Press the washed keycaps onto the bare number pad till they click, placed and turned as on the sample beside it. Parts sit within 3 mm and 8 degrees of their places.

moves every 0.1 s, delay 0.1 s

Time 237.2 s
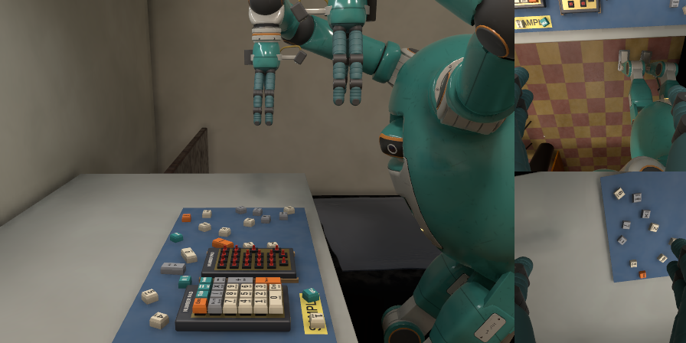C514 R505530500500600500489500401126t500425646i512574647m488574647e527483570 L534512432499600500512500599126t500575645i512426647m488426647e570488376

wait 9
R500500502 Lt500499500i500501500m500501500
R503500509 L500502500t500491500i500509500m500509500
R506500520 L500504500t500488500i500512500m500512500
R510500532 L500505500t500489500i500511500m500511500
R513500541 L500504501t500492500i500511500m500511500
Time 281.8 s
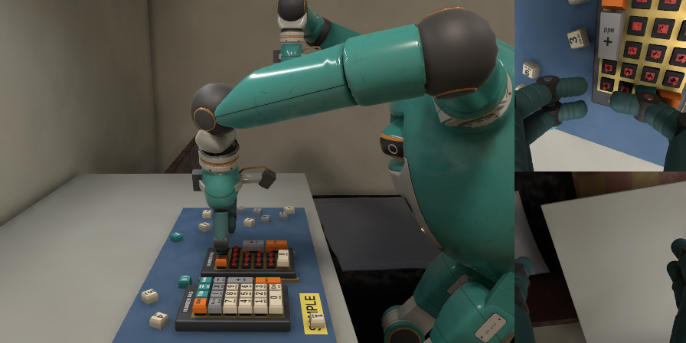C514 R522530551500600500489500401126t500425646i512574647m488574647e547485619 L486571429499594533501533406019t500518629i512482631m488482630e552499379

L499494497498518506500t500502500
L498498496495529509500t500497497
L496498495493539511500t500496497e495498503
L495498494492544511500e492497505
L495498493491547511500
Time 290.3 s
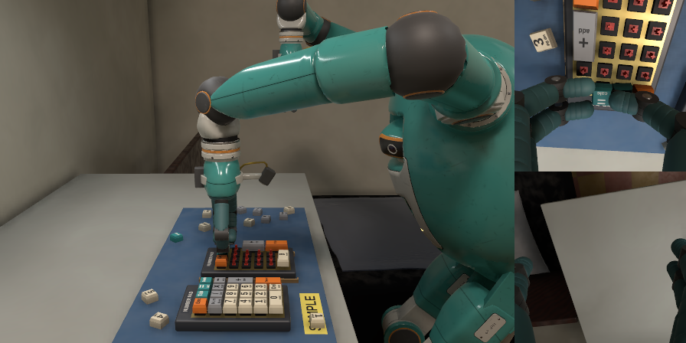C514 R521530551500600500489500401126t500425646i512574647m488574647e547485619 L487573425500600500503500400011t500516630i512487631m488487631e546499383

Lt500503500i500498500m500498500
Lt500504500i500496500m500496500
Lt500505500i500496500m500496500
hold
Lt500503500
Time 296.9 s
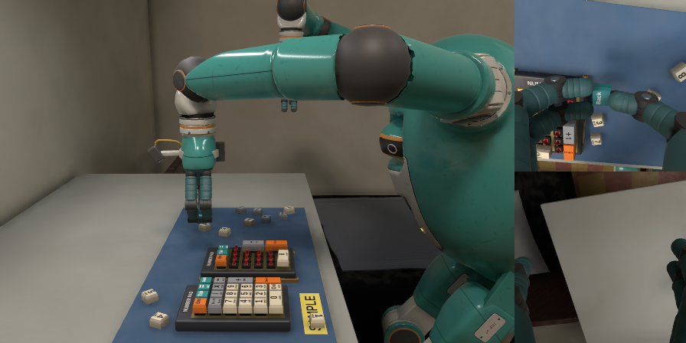C514 R521530551500600500489500401126t500425646i512574647m488574647e547484619 L477566437500600500507500600011t500515630i512487631m488487631e534502391

L510500490500553499500
L511501490500553499500
L511503490501552499500e511496491
L511505491501551499500
L510506491500547500500
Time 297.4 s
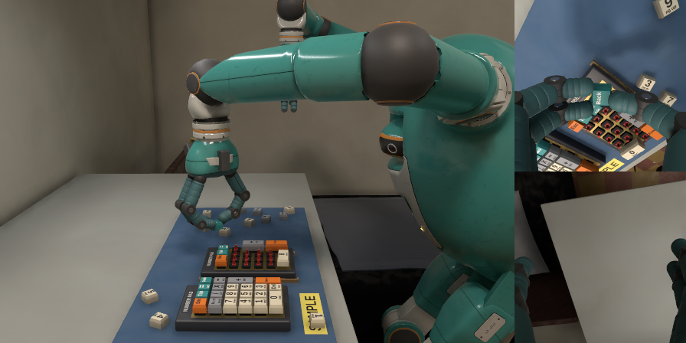C514 R521530551500600500489500401126t500425646i512574647m488574647e547484619 L483567432500600500587500549011t500515630i512487631m488487631e540502386

L507506493500538500500
L505503495500528499500
L503501497500515499500
hold
hold
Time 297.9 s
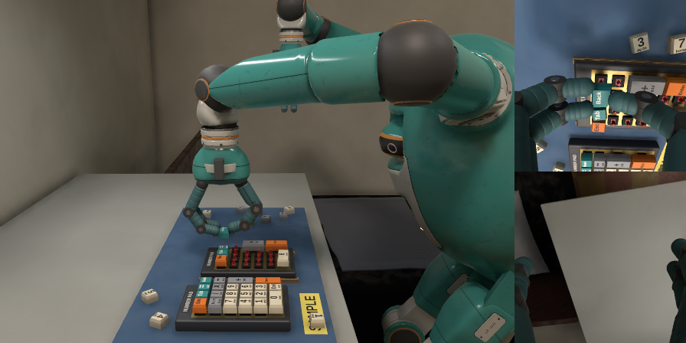C514 R521530551500600500489500401126t500425646i512574647m488574647e548484619 L486569429500600500600500498011t500515630i512487631m488487631e544501383

hold
L500504501t500498499
L500508501
L500509500i500502499
L500507500m500502499
L500507500
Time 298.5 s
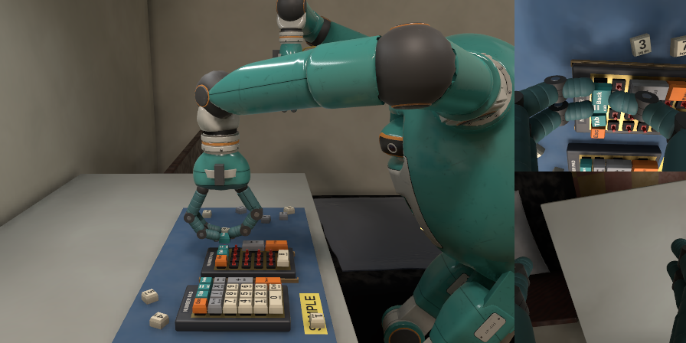C514 R521530551500600500489500401126t500425646i512574647m488574647e547484619 L486571429500600500600500499011t500516630i512487631m488487631e544502383

L500507500t500499499i500501499
Li500501500m500501500
Lt500501500i500499500m500499500
Lt500502500i500498500m500498500
Lt500504500i500496500m500496500
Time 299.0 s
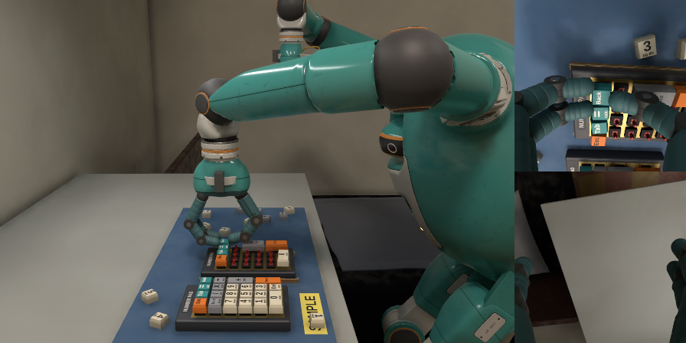C514 R521530551500600500489500401126t500425646i512574647m488574647e547484619 L486574429500600499600500499012t500516629i512487631m488487631e543503383

Li500496500m500496500
Li500496500m500496500
hold
L499499500500500501500i500499500
L498496500500500504500t500501501
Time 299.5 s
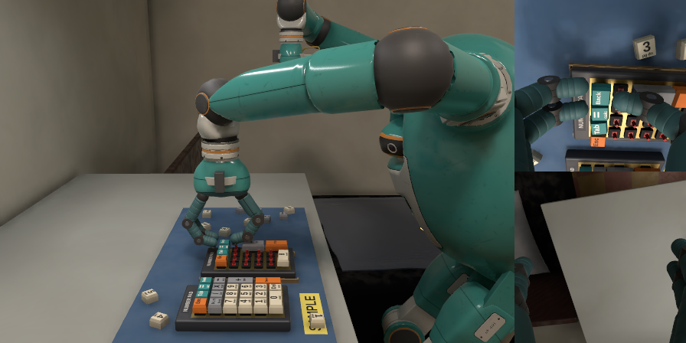C514 R521530551500600500489500401126t500425646i512574647m488574647e548484619 L486574429500600500600500499020t500519629i512482631m488482631e543503383

L495491500500500508500
L487491500500501514500
L479494500501501518500t500499500
L480496500501500519500
L485497500500500518500
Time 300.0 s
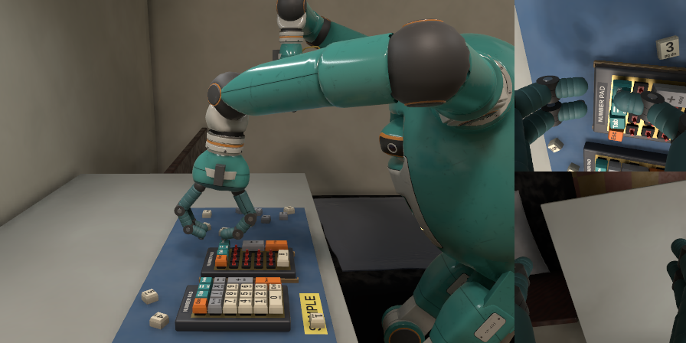C514 R521530551500600500489500401126t500425646i512574647m488574647e548484619 L480570429481598500598519498022t500520630i512482631m488481631e547501381

L493502500500500511500
L499507500
L502512500500500501500
L503517500500500500500
L502517499t500503502
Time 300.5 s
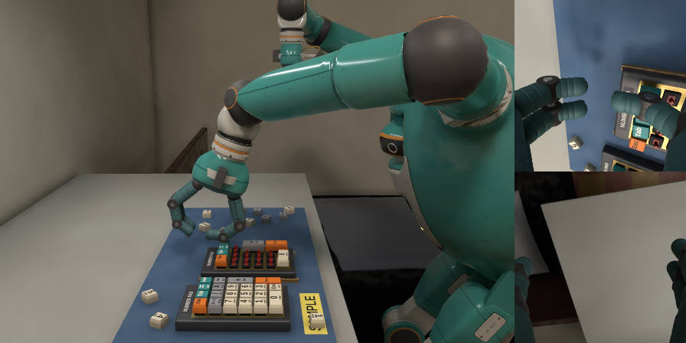C514 R522530551500600500489500401126t500425646i512574647m488574647e548484619 L476570429464593500593536498018t500517628i512482631m488481631e550501380

Lt500505503
Lt500507505
Lt500509506
L500512499t500510506
L500502499t500510506
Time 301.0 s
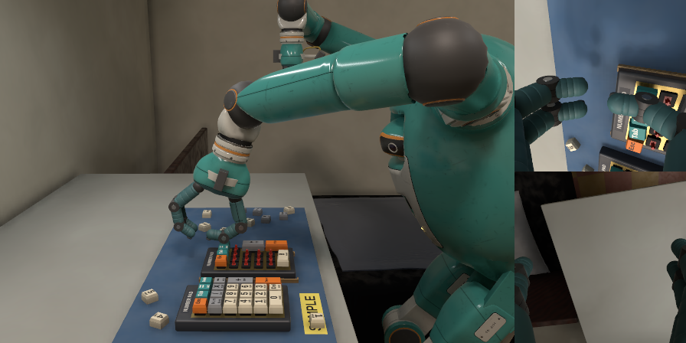C514 R522530551500600500489500401126t500425646i512574647m488574647e547484619 L476571429465594500594535498016t500515626i512482631m488481631e550501380

L501492500500498501500t500511506
L504491505503491499500t500510505
L507493510506482497500t500502501e495496504
L511496516508472493500t500496498e489497507
L514497521510463489500t500494497
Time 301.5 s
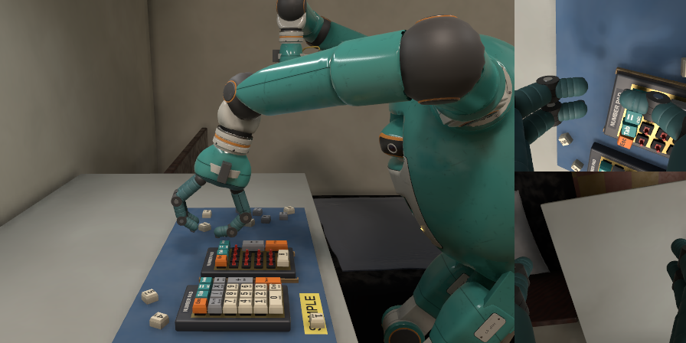C514 R521530551500600500489500401126t500425646i512574647m488574647e547484619 L478568431468595500594532513027t500526633i512482631m488481631e549500380

L516498524510457487500
L517498525508455487500
L518499526505453487500
L518499526503453488500
L518500526502452492500e484500513
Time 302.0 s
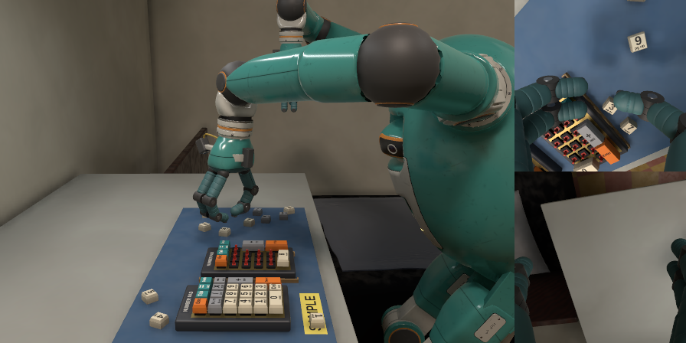C514 R521530551500600500489500401126t500425646i512574647m488574647e547484619 L488567444491600499559506580022t500520630i512482631m488481631e539502387

L519502525502452496500
L520502526501452499500
L519503525500453500500
L519505526500453500500
L519506526500453500500
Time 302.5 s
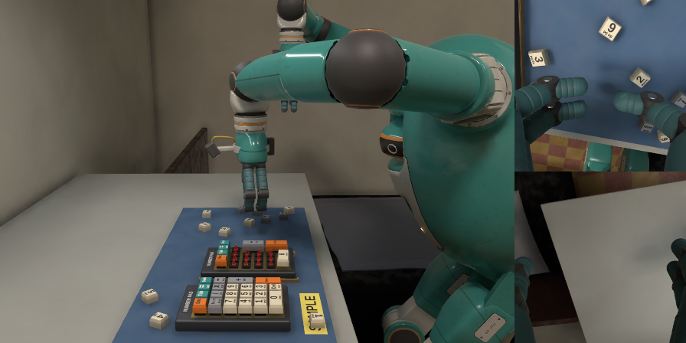C514 R521530551500600500489500401126t500425646i512574647m488574647e547484619 L498568458500600499474500597021t500520630i512482631m488481631e532503393

L519507526500452500500e487502513
L519508525500452501500e487502514
L519509524500455501500e487506514
L517509523501458500500e487505517
L514509518501466500500
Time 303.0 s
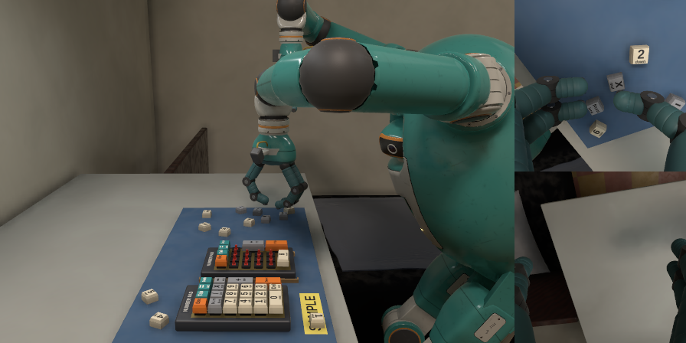C514 R521530551500600500489500401126t500425646i512574647m488574647e547484619 L509572472499600499409499542021t500520630i512482631m488481631e525506400

L509506513500475500500
L505504507500486499500
hold
hold
hold
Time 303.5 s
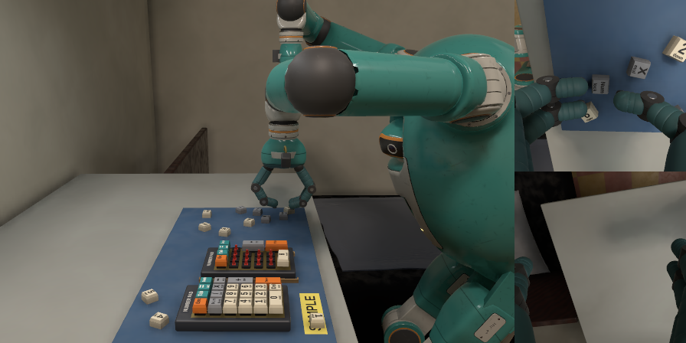C514 R521530551500600500489500401126t500425646i512574647m488574647e547484619 L513575478500600499400500504021t500520630i512482631m488481631e521508405

L500507499
L500513499500499500500
L500512500
L500507500t500497500i500504500m500504500
L501503500t500496500i500505500m500505500
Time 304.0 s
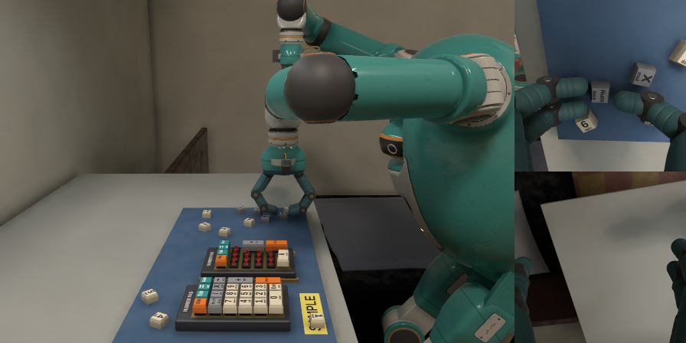C514 R521530551500600500489500401126t500425646i512574647m488574647e547484619 L513579478500600500400500503021t500520630i512482631m488481631e521510405

Lt500496500i500505500m500505500
Lt500496500i500505500m500505500
Lt500496500i500505500m500505500
Lt500501500i500501500m500505500
Lt500499498i500502499m500501499
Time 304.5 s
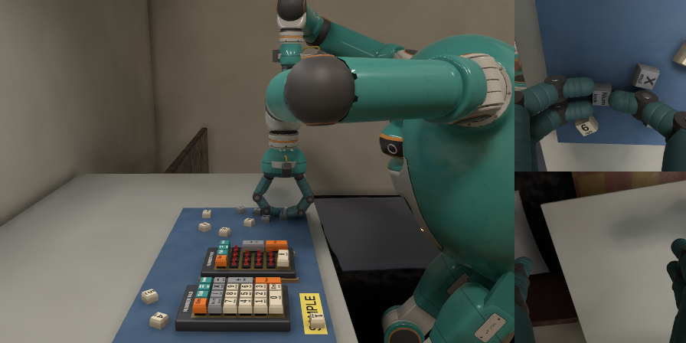C514 R521530551500600500489500401126t500425646i512574647m488574647e547484619 L513579478500600500400500503011t500516631i512487631m488487631e521510405

Lt500497497i500503498m500502498
Lt500496497
L500495500t500495498i500504498m500504498
L499488498
L496482488
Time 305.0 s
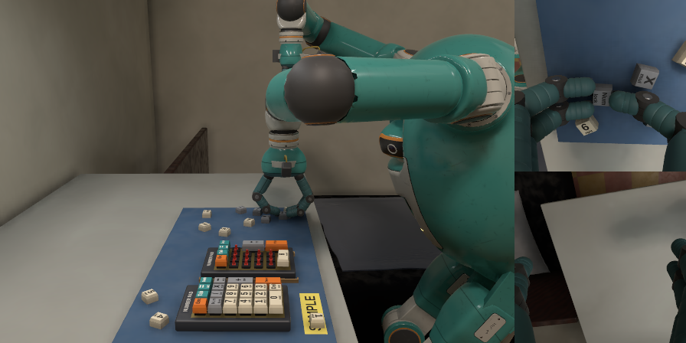C514 R521530551500600500489500401126t500425646i512574647m488574647e547484619 L513579478500600500400500503011t500516630i512488631m488488631e521510405

L491479476t500496498
L486476461500499500500
L482477450
L481485442
L480494439
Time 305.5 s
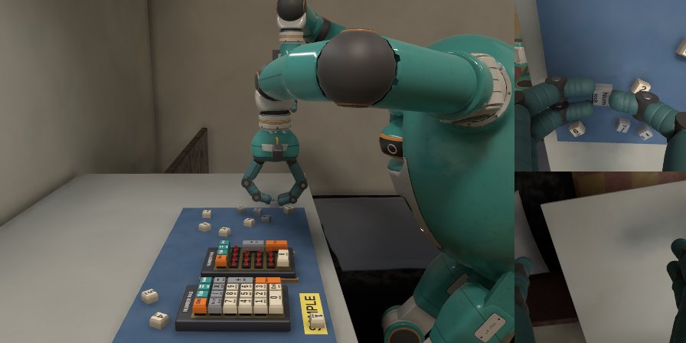C514 R521530551500600500489500401126t500425646i512574647m488574647e547484619 L508567462500600500400500503011t500516630i512488631m488488631e533502392

L479499438e536489477
L479501440e530491483
L480503442499499500500e525493487
L481506445
L485507456
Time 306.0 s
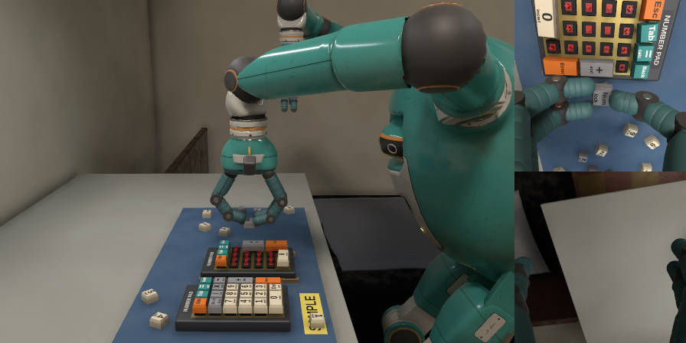C514 R521530551500600500489500401126t500425646i512574647m488574647e548484619 L496566429500600500400500502011t500516630i512488631m488488631e551497380

L490506469
L495504484
hold
hold
hold
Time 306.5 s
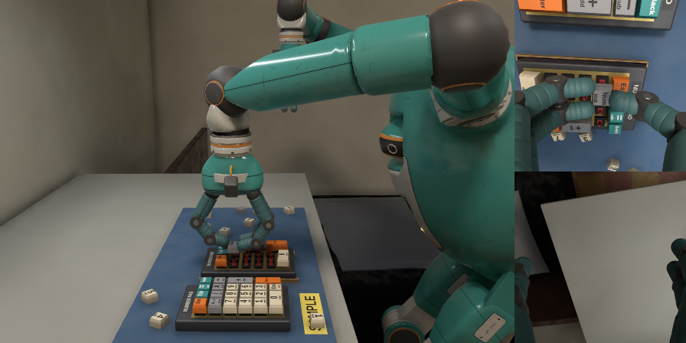C514 R521530551500600500489500401126t500425646i512574647m488574647e547484619 L491568414500600500400500502011t500516630i512488631m488488631e555497378

hold
L500504501
L500508501i500503499
L500508501500499500500t500497499
L500506500m500503498
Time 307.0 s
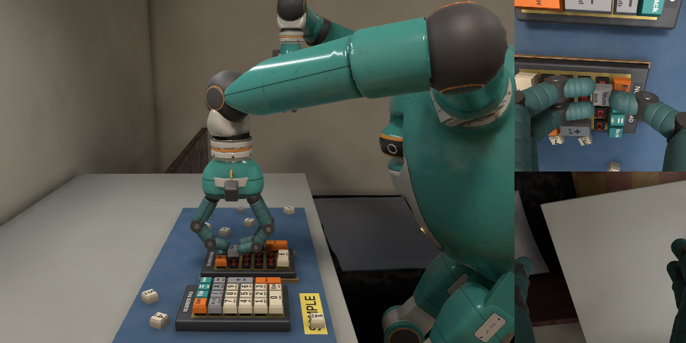C514 R521530551500600500489500401126t500425646i512574647m488574647e547484619 L491571415500600499400500501011t500516630i512488631m488488631e554498378

L500505500
L500504500t500498499i500502499
L500503500t500499500i500501500m500501500
Lt500501500i500499500m500499500
Lt500503500i500498500m500498500
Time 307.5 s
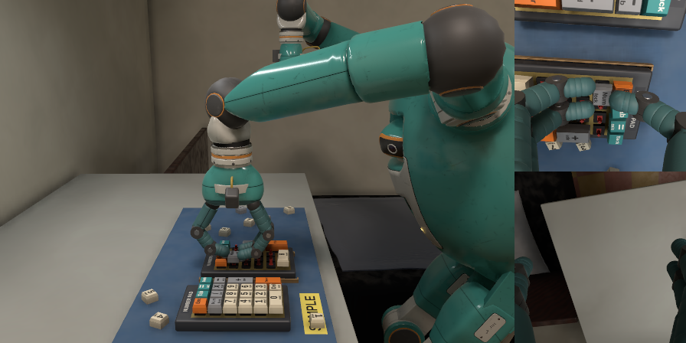C514 R521530551500600500489500401126t500425646i512574647m488574647e547484619 L491573415500600500400500501011t500516630i512488632m488488631e554498378

Lt500504500i500496500m500496500
Lt500505500i500495500m500495500
Lt500505501
Lt500504501
Lt500504501
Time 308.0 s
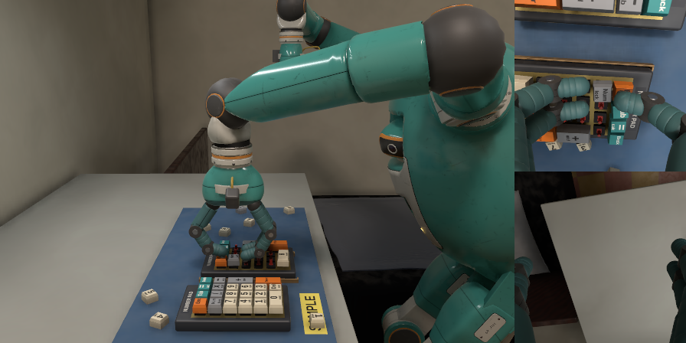C514 R521530551500600500489500401126t500425646i512574647m488574647e547484619 L491573415500600500400500501021t500521629i512482632m488482631e554498378

hold
L500500500
L501497500500500496500
L504494500500500492500
L513493500500500487500t500497500i500499499m500499499
L521494500500500483500
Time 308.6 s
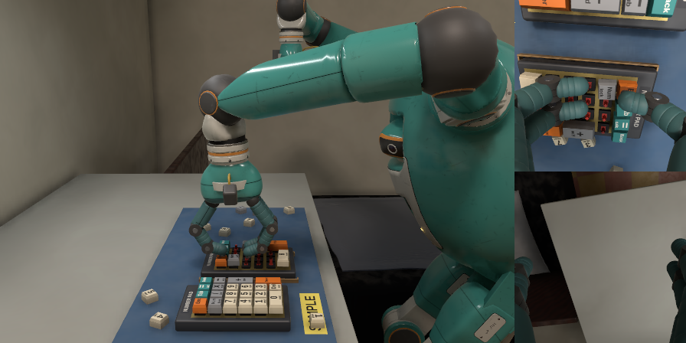C514 R521530551500600500489500401126t500425646i512574647m488574647e547484619 L493571415508600500400508501025t500524630i512482632m488482631e553499379

L520495501500500481500t500496499
L514497501500500481500
L506503500499500488500
L501508500
L500512500
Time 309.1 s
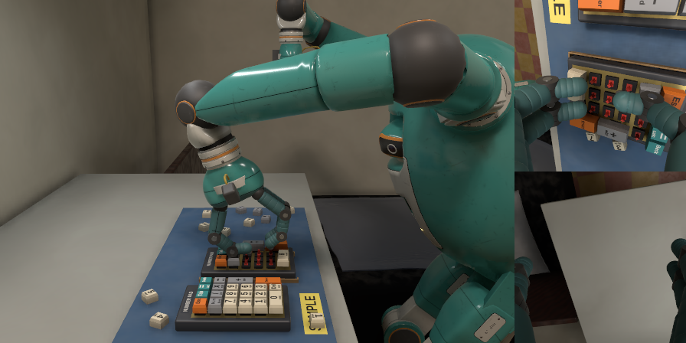C514 R521530551500600500489500401126t500425646i512574647m488574647e547484619 L501570415535594499406535501021t500519629i512481631m488481630e546502382

L500516499t500501501
L501516499
L502514499t500505504
Lt500507505
Lt500508506
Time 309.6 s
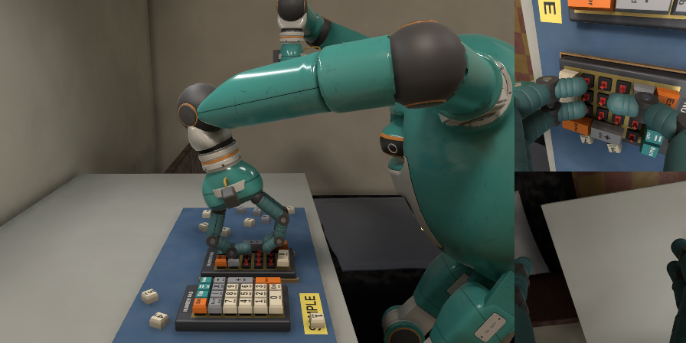C514 R522530551500600500489500401126t500425646i512574647m488574647e547484619 L500571415532595499405532500016t500515626i512481631m488481630e546502382

L503510499t500509507
L503500499t500510507
L502491501501502496500t500511507
L500490510503508501500
L500492522505517506500t500501500
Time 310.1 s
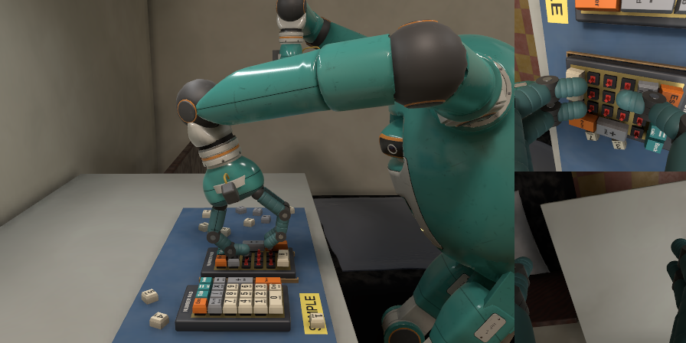C514 R521530551500600500489500401126t500425646i512574647m488574647e547485619 L501569415533594499406533503026t500524633i512481631m488481630e546502382

L501495536507527512500t500496497
L501496547509536516500t500495496
L501498552507541517500t500496497e495496504
L501499555505544517500e488498508
L500501556504545510500e476505515
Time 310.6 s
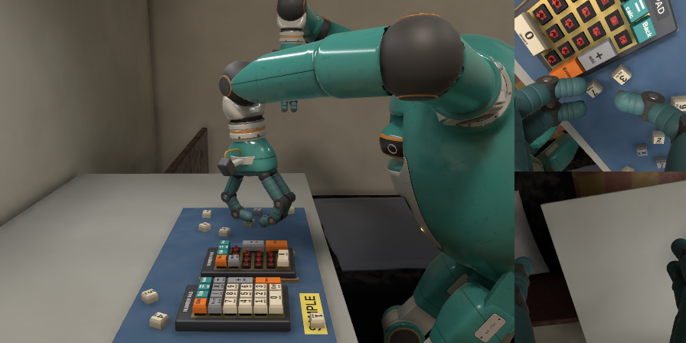C514 R521530551500600500489500401126t500425646i512574647m488574647e547484619 L501567438506600498422506562022t500520630i512481631m488481630e546500383

L499504556502544503500e464511526
L498507555501544500500
L499509554501544499500
L499511553501543500500
L499513549500539500500
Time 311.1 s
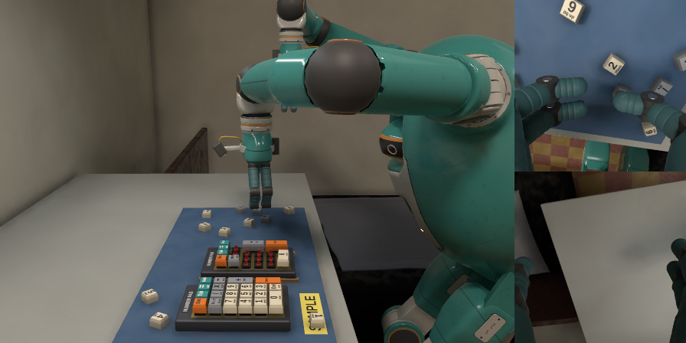C514 R521530551500600500489500401126t500425646i512574647m488574647e547485619 L500570469500600499495501600022t500520629i512481631m488481630e527506397

L499512539500531500500
L500510528501523500500
L500505514501512500500
L500502504e498498505
L500500499500500500500
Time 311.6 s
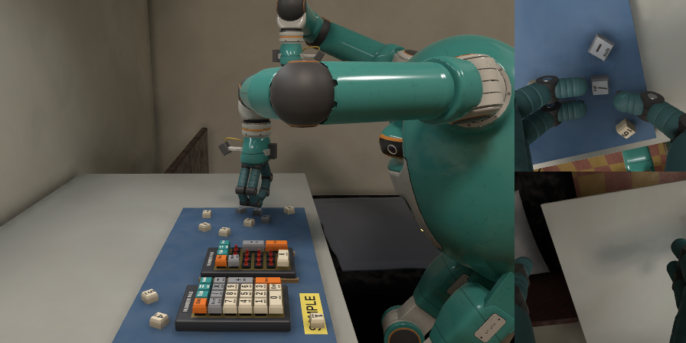C514 R521530551500600500489500401126t500425646i512574647m488574647e547485619 L500575485500600500538500592022t500520629i512481631m488481630e517512412

L500500499
L500502500
L500506500
L501511499
L501511499
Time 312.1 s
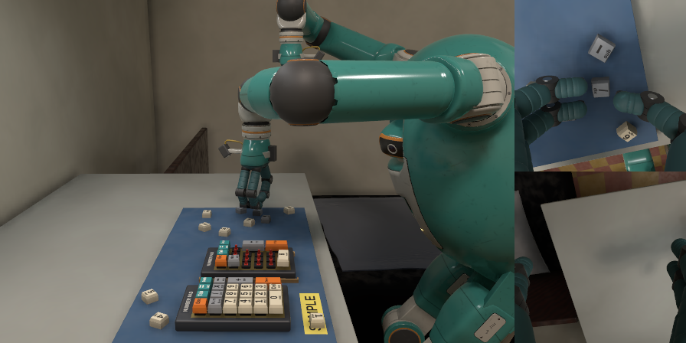C514 R521530551500600500489500401126t500425646i512574647m488574647e547484619 L500577485500600500538500592022t500520629i512481631m488481630e517512413

L501507500t500497500i500504500m500504500
L500504500t500496500i500505500m500505500
Lt500496500i500505500m500505500
L500500500t500497500i500505500m500505500
Lt500497500i500505500m500505500
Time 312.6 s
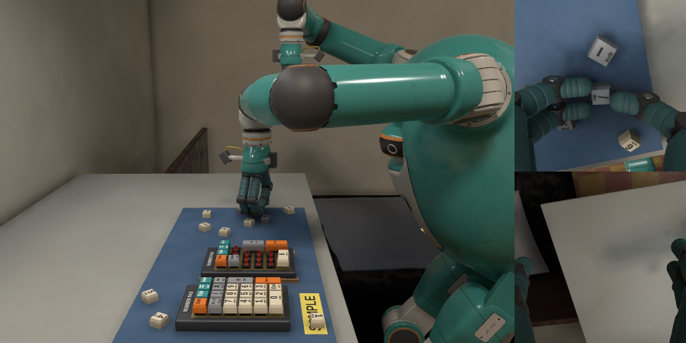C514 R521530551500600500489500401126t500425646i512574647m488574647e547484619 L500579484500600500538500592013t500516629i512486631m488486630e517513412

Lt500502500i500500499m500505500
Lt500500499i500501499m500501499
Lt500497498i500502498m500501498
L500499500t500496498i500503499
L500494500t500496498m500502499
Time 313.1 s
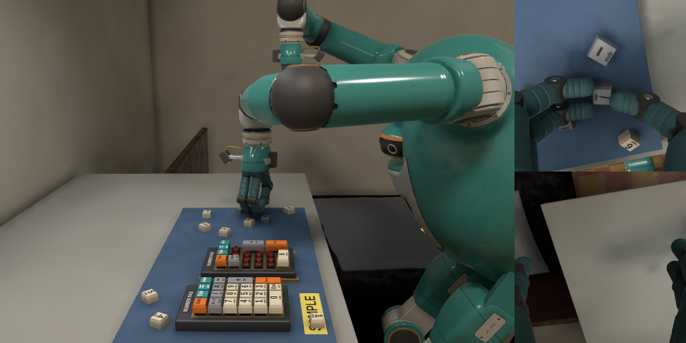C514 R521530551500600500489500401126t500425646i512574647m488574647e547484619 L500579484500600500538500592012t500516629i512487630m488488630e517513412

L500489499500499500500i500504499m500503499
L499483490500491500500
L497479479500482500500
L495478467500472500500
L494480457500464500500
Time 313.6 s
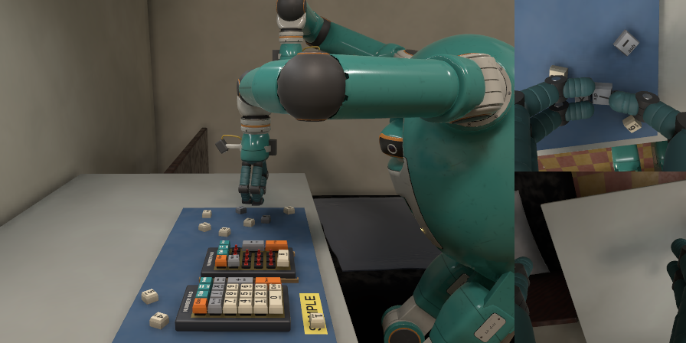C514 R521530551500600500489500401126t500425646i512574647m488574647e547484619 L499571478500600500520500598011t500516629i512488631m488488631e519509408

L494486451500459500500
L494493449499456500500e531486467
L494498449499455500500
L493499449499456500500
L493501448500456500500
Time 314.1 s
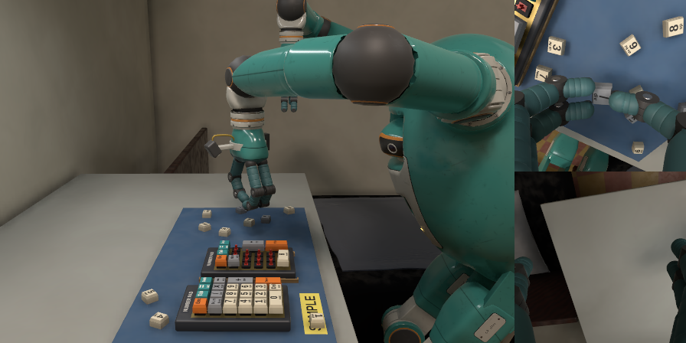C514 R521530551500600500489500401126t500425646i512574647m488574647e548484619 L496566451500600500443500582011t500516629i512488631m488488631e535502390

L493501448500456501500
L494503451499458501500
L495506454499461500500
L495507463500468500500
L496506474500477500500
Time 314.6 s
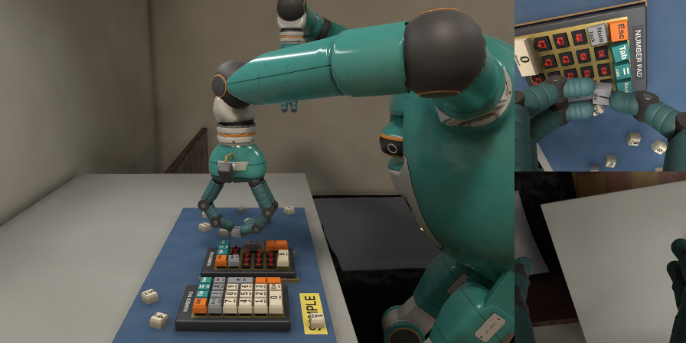C514 R521530551500600500489500401126t500425646i512574647m488574647e547484619 L492567424500600500401500517011t500516629i512488631m488488631e550499380

L498503487499488500500
L500501496
hold
hold
L500504500t500497499i500504497
L500507501499501499500t500498500
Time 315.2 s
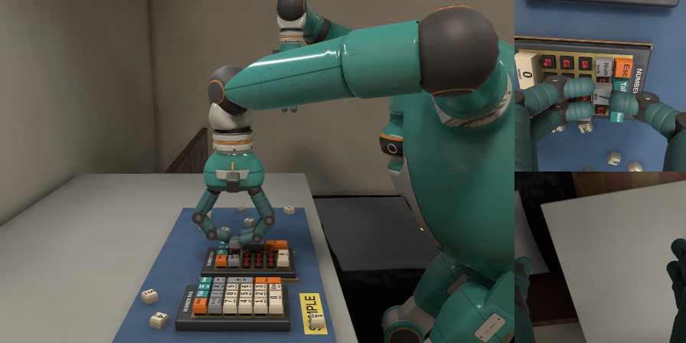C514 R521530551500600500489500401126t500425646i512574647m488574647e547484619 L492569419500600499400500501011t500516629i512488631m488488631e553498379

L500508501
L499507500i500503498m500502499
L499505500i500502499
L500504500t500498499m500501499
Lt500499500i500501500m500501500
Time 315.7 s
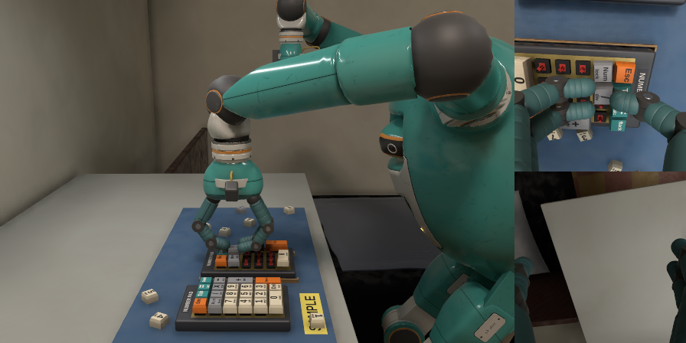C514 R521530551500600500489500401126t500425646i512574647m488574647e547484619 L491572419501600498400501502011t500517630i512488630m488488630e551500379

Lt500501500i500499500m500499500
Lt500503500i500498500m500498500
Lt500504500i500496500m500496500
Lt500505501i500496500m500496500
Lt500504501
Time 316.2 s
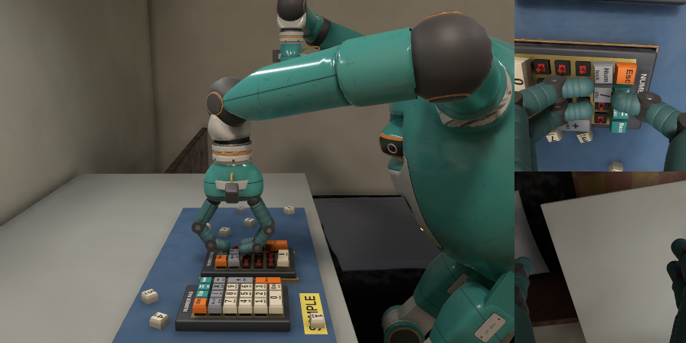C514 R521530551500600500489500401126t500425646i512574647m488574647e547484619 L491573419501600498400501502015t500518629i512486630m488486631e551500379

Lt500504501
hold
Lt500503501
L500500500
L501497500500500497500
L505494500500499492500
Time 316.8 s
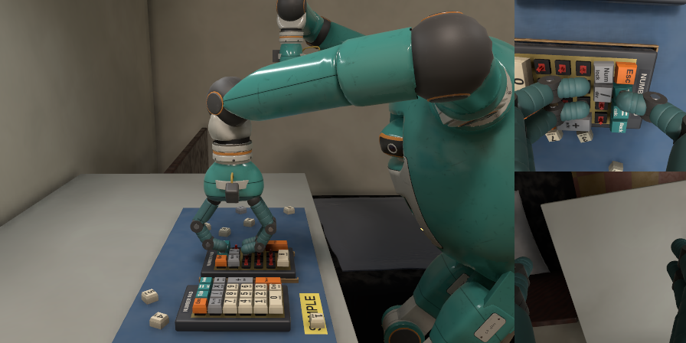C514 R521530551500600500489500401126t500425646i512574647m488574647e547484619 L492572419501600498400501502022t500523630i512483631m488483631e552500379

L513494500500500487500t500498500i500499500m500498500
L521494500500500483500t500497500e492499505
L520495500500500481500t500497499i500499500
L514497499500500482500t500498499i500499500
L507503499500499488500
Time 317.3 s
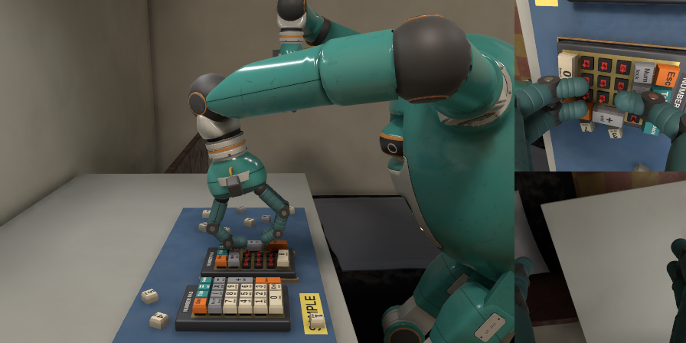C514 R521530551500600500489500401126t500425646i512574647m488574647e547484619 L500569419529596499404529502022t500521630i512482631m488482631e547500382

L501508500
L499512500
L499516500
L500515500
Lt500505504
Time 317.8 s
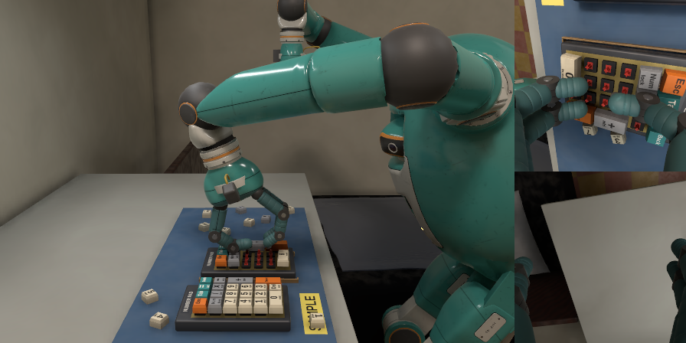C514 R522530551500600500489500401126t500425646i512574647m488574647e547484619 L500571419533594499406533501016t500515626i512482631m488482631e544503383

Lt500507506
L503513499t500508507
L503511499500501496500t500509507
L503501500t500511507
L502491502500501497500t500511507
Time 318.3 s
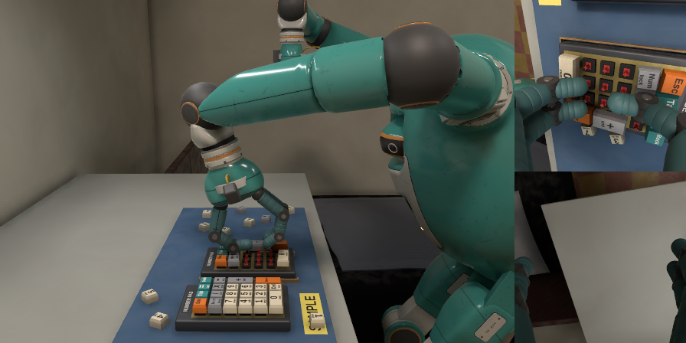C514 R522530551500600500489500401126t500425646i512574647m488574647e547484619 L501571419532595499405532501017t500516628i512482631m488482631e545502383

L501489513501502503500t500509505
L503491527501503511500t500501500
L505495543501504519500t500496497
L505497555502506524500t500495496
L504501562502507518500t500496497e483501512
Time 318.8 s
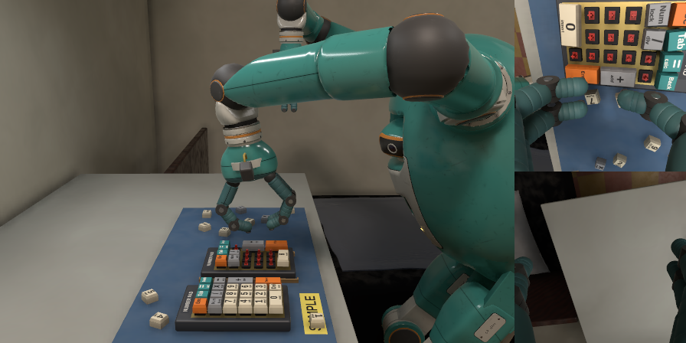C514 R521530551500600500489500401126t500425646i512574647m488574647e547484619 L502567433512599499401513507024t500523631i512482631m488482631e547500382

L504505566501507509500e464507524
L503511565501506503500e456512534
L503515559501506500500
L502515546500505500500
L502513532500503500500
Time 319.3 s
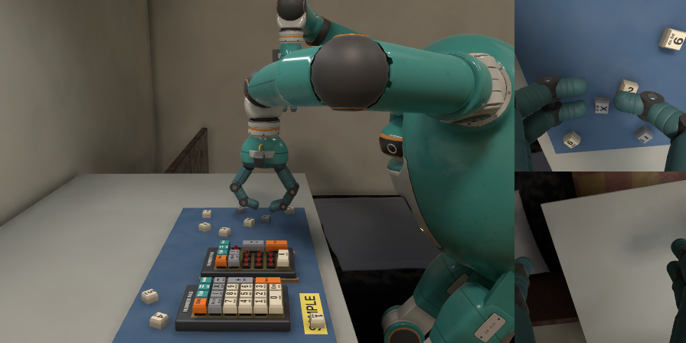C514 R521530551500600500489500401126t500425646i512574647m488574647e547484619 L504572467500600499402500519021t500520629i512482631m488482631e529504396

L501507517501502500500
L500503505
L500501500
hold
L500501500
L500507499
